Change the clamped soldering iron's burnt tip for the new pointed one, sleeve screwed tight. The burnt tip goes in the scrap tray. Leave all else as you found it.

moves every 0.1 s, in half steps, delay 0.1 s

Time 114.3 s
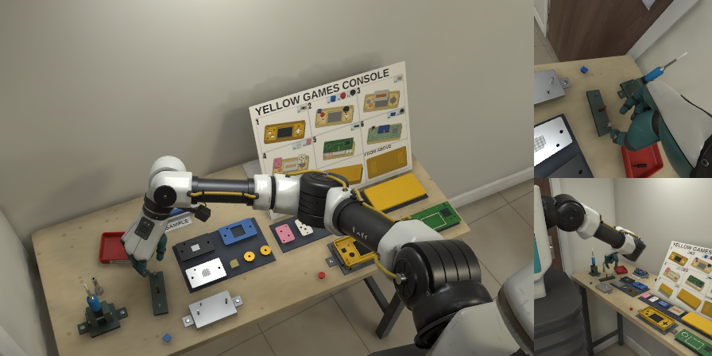C553 R448776395500600500446500416017t515524625i515569625m506543574r490540566l479539560e537721402

hold
R502514496t500502500
R502534496t500504499i500497499m500500499r500501498l500501498
R502546496t500502500i500499500m500500501r500501500l500501500
R502542499t500503500i500498500m500500499r500500499l500500499
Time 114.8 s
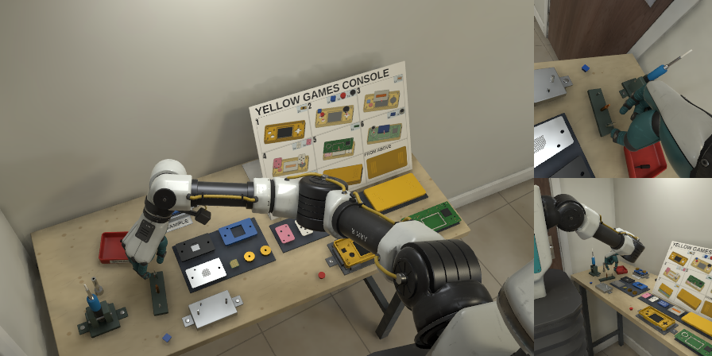C553 R448781395500600500446500416014t515527624i515568625m506543573r490540565l479539559e536724399

R502532499t500502500m500500498r500500498l500500499
R502520499i500497500m500500501r500500501l500500501
R502506499t500503500m500500501r500500501l500500501
Rt500500501m500500502r500500502
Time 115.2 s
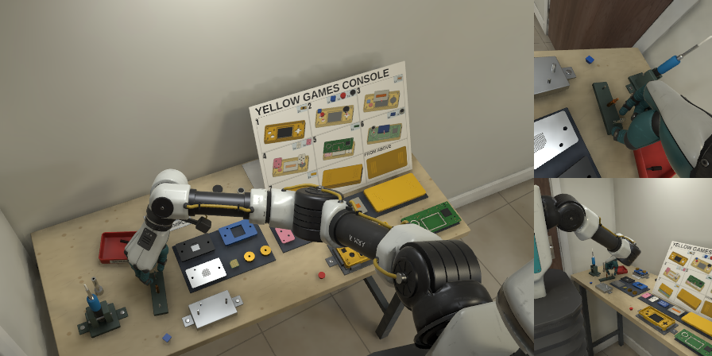C553 R448787395500600500446500416011t515529624i515566625m506543573r490540565l478539559e535726397

Rt500503500i500498500m500501500r500500499
Rt500499500i500499500m500501501r500500501
hold
Rt500505500i500496500r500500501
Rt500505500
Rt500505500i500496500
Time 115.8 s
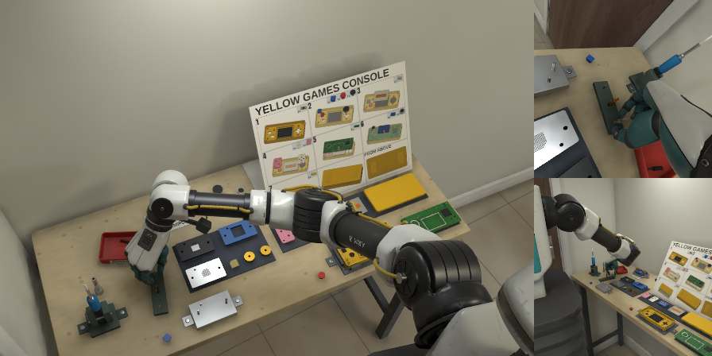C553 R448787395500600500446500416006t515532625i516562625m507544575r490540566l478539559e535726397

Rt500505500i500496500
Rt500505500i501496500
Rt500505500i501496500
Rt500501500i501496500
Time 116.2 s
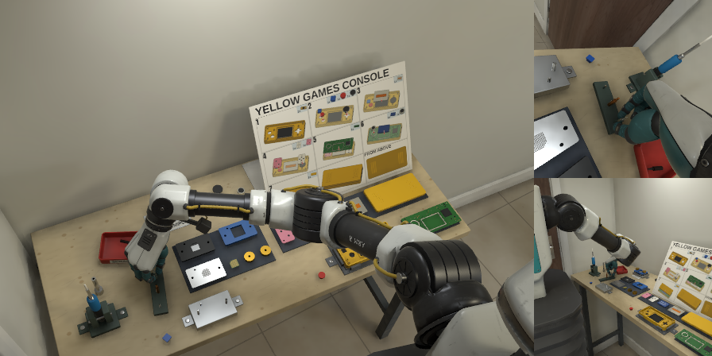C553 R448787395500600500446500416000t515537625i516558625m507544575r490540566l478539559e535726397

Rt500503499i500498499m500500499r500500499
Ri500498499m500499498r500500498l501500499
Rt500506498i500497499m500499497r500500497l501500498
Rt500505499m500500497
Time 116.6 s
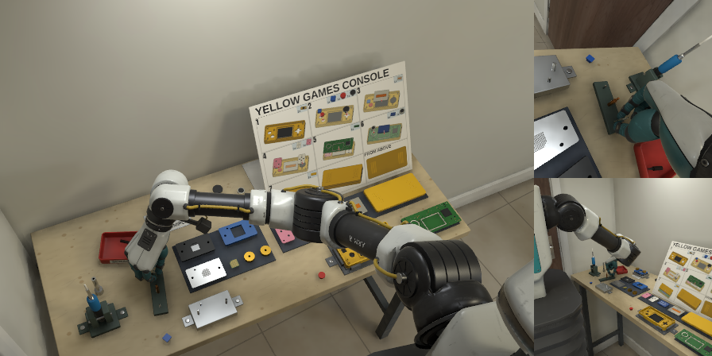C553 R448787395500600500446500416000t515538625i516557625m507544573r490540565l479539559e535726397

Ri500496499
hold
hold
R502488499
R502478499
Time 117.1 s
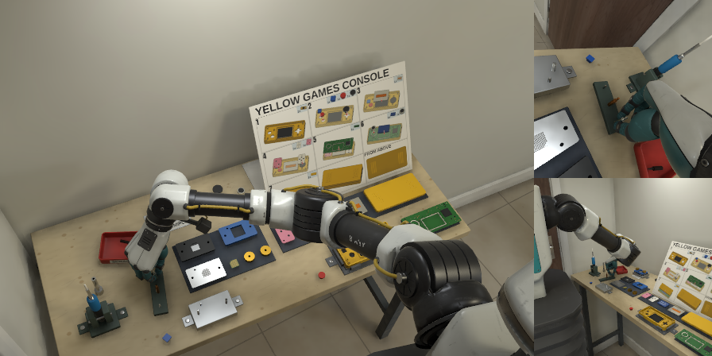C553 R448787395500600500446500416000t515538625i516557626m507544571r490540563l479539557e535726397

R503472497
R503468497
R500452497
R495434494
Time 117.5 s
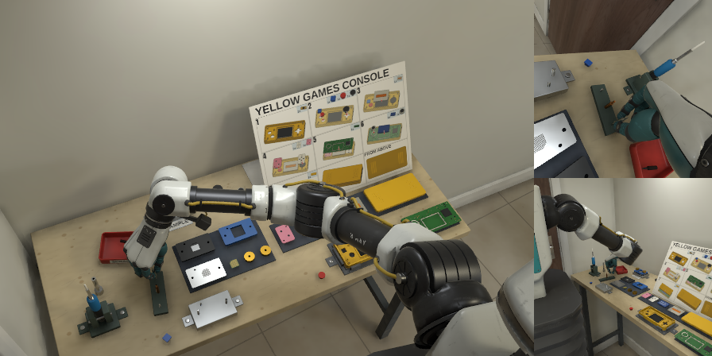C553 R448782395500600500446500416000t515539625i516557626m507544571r490540563l479539557e536723400

R478420477
R461414460
R448416447
R441416442
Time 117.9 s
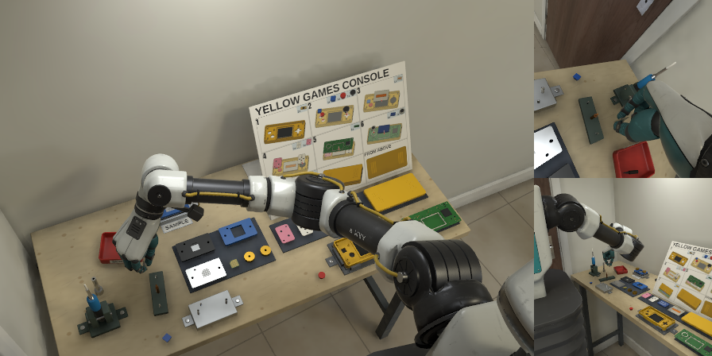C553 R442766390500600500446500416000t515539625i516557626m507544571r490540563l479539557e530721398

R440416441
R441416442
R444416442
R447422446
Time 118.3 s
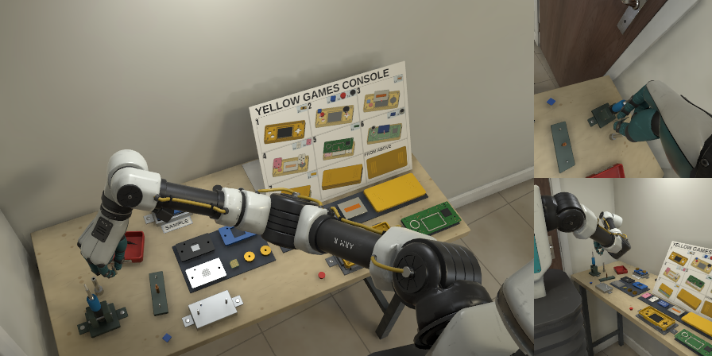C553 R430750378500600500446500416000t515539625i516557626m507544571r490540563l479539557e514720385

R457444455
R468466464
R485492482
R496508493
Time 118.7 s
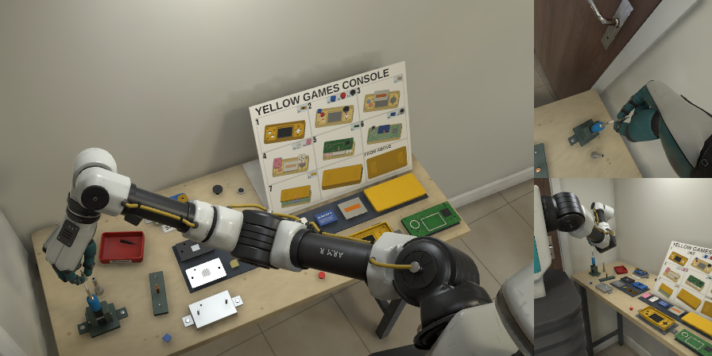C553 R421741370500600500446500416000t515539625i516557626m507544571r490540563l479539557e505717375

hold
R504502499
hold
hold
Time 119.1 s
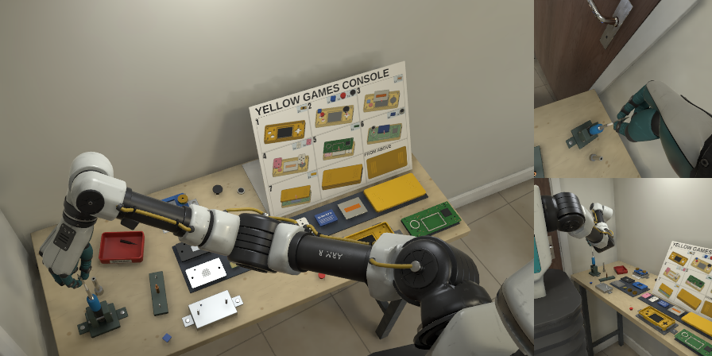C553 R421743370500600500446500416000t515539625i516557626m507544571r490540563l479539557e506717375

hold
R504498499
R506500498
hold
hold
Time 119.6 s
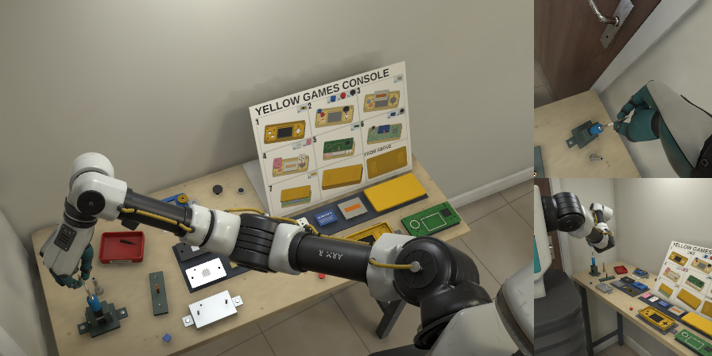C553 R422743369500600500446500416000t515539625i516557626m507544571r490540563l479539557e506718376

hold
hold
hold
R504496499
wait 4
R503500497
hold
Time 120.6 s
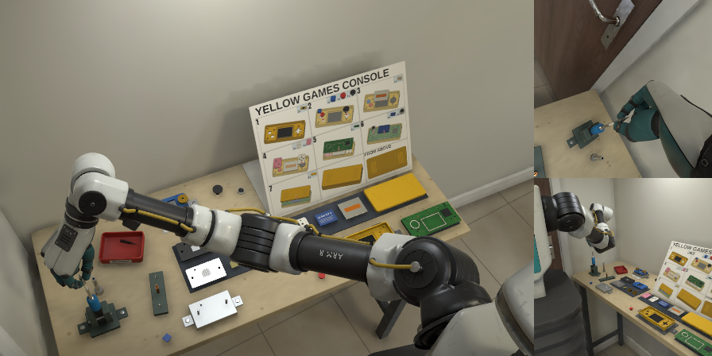C553 R422743369500600500446500416000t515539625i516557626m507544571r490540563l479539557e506718376

R503502497
hold
R502500499
R502500499
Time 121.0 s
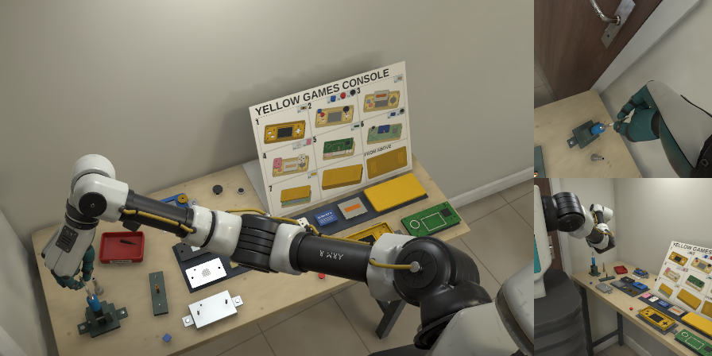C553 R422744369500600500446500416000t515539625i516557626m507544571r490540563l479539557e506718376

hold
R504498499
R504500499
hold
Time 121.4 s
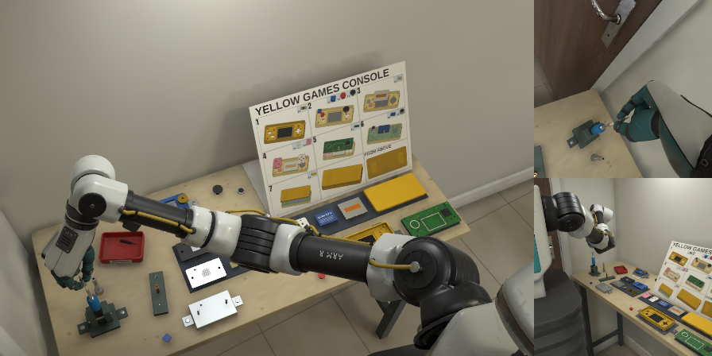C553 R422745370500600500446500416000t515539625i516557626m507544571r490540563l479539557e507719376

hold
hold
R503498497
R503500497
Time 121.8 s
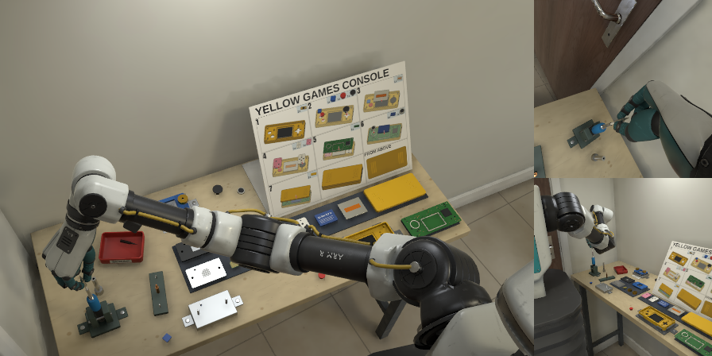C553 R422745370500600500446500416000t515539625i516557626m507544571r490540563l479539557e507719376

R503504497
R504506499
R504506499
R504506499
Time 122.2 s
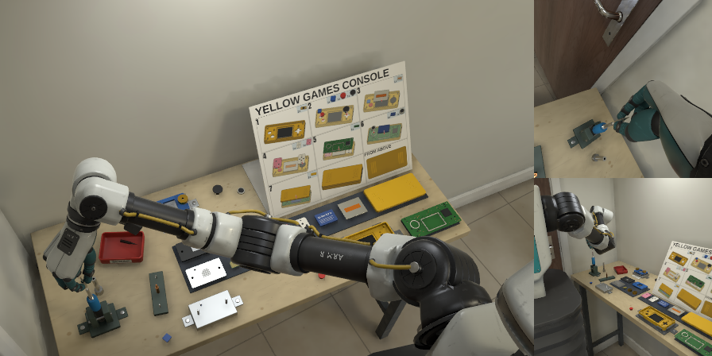C553 R422747370500600500446500416000t515539625i516557626m507544571r490540563l479539557e507719376

R503506497
R503506497
R502506499
R503504500
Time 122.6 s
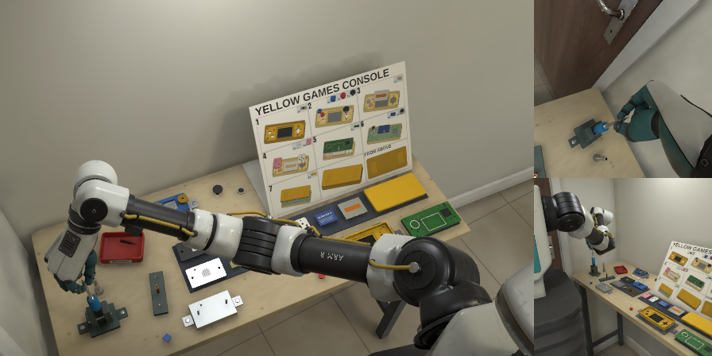C553 R422749370500600500446500416000t515539625i516557626m507544571r490540563l479539557e507720375

hold
R504498499
R503498497
hold
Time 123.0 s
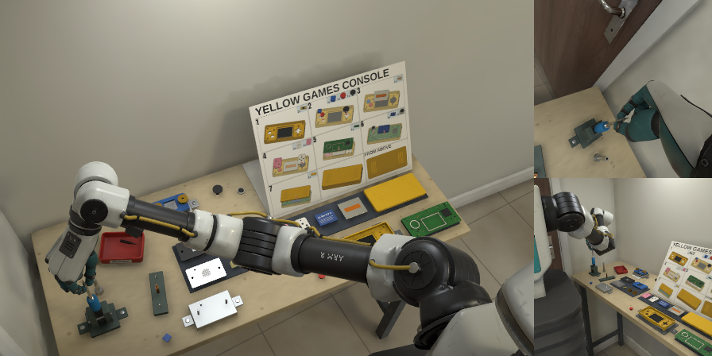C553 R422750370500600500446500416000t515539625i516557626m507544571r490540563l479539557e508720375

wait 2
Rt501502499i500498499
Rt499500500i500499500
Rt500498500i500502500
Rt500496500i500504500
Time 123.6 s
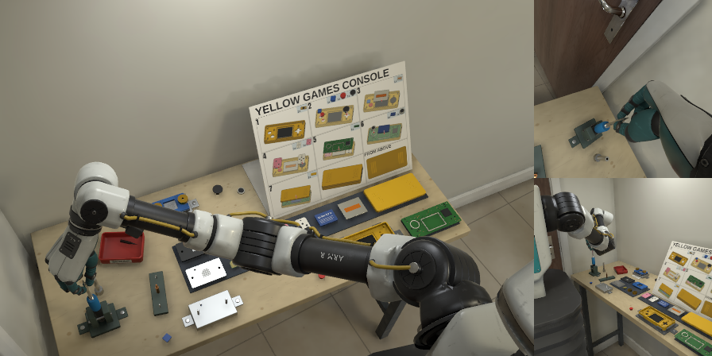C553 R422750370500600500446500416000t515538625i516558626m507544571r490540563l479539557e508720375

Rt500488500i499511500m500500501r500500501l500500501
Rt500487500i499512500m500500502r500500502
Ri499507500l500500502
Rt500496500m500500502
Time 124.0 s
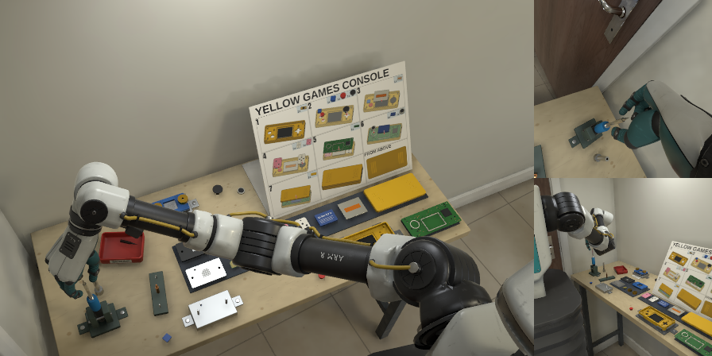C553 R422750370500600500446500416016t515525625i515569626m507544573r490540565l479539558e508720375

Rr500500501
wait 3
R504484499
R504464499
R502444499
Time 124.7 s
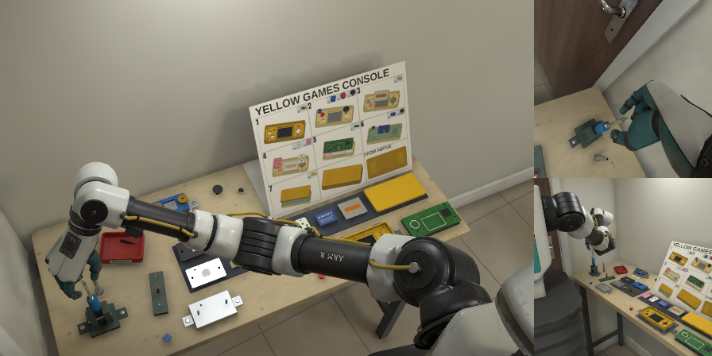C553 R422748370500600500446500416017t515524625i515569626m507544574r490540566l479539559e507719376

R502434499
R499448511500506500500
R493484532500520500500
R487514550500532500500
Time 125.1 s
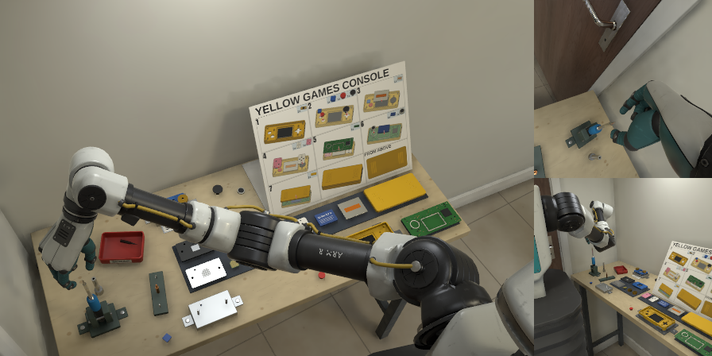C553 R421738371500600500444500417017t515524625i515569626m507544574r490540566l479539559e506716377

R486532558500538500500
R486540556500540500500
R489550549501540502500
R491564536501536502500
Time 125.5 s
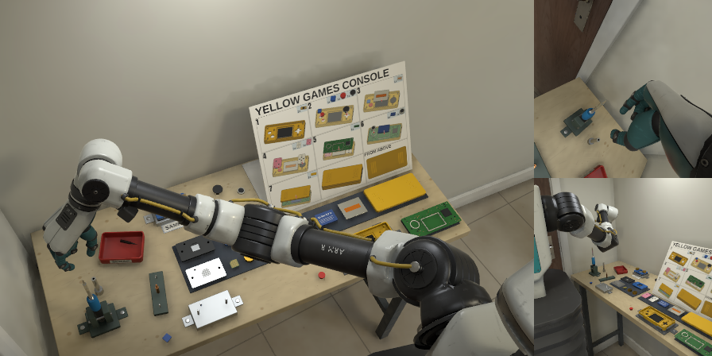C553 R418745383500600499424500435017t515524625i515569626m507544574r490540566l479539559e509718380

R497578521501532502500
R499586508500528500500
R503582500500526500500
R503568497501520502500
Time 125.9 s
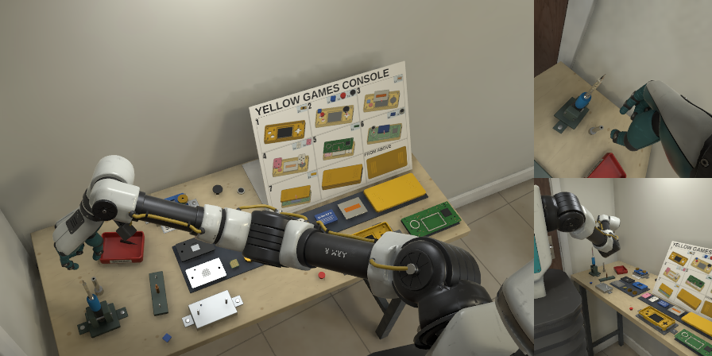C553 R416762387501600499412500453017t515524625i515569626m507544574r490540566l479539559e513724379

R503548497501514502500
R503526497501508502500
hold
R503500497
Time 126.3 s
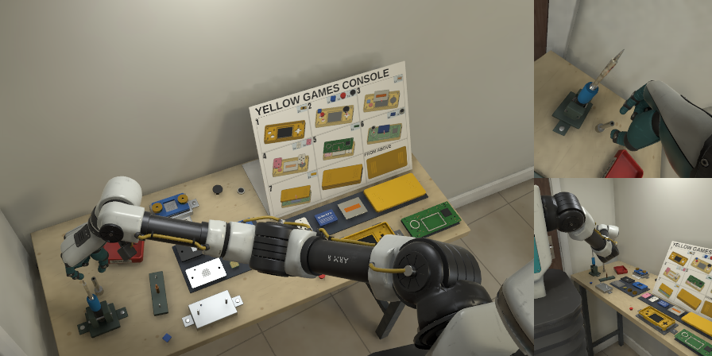C553 R417771387500600500408500461017t515524625i515569626m507544574r490540566l479539559e515728378

hold
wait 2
Rt500497500i500505501m499500505
Rt500486502i502516502m499502521
Rt500473500i504527500m498522542
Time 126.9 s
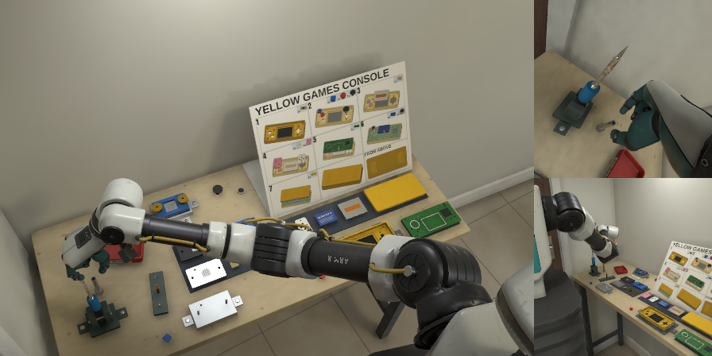C553 R417771387500600500408500461021t515523625i515573626m506543577r490540566l479539559e515728378

Rt500469498i508529498m497554544
Rt501477497i506520497m500553528
Ri505510498m502539508
Rm503517500
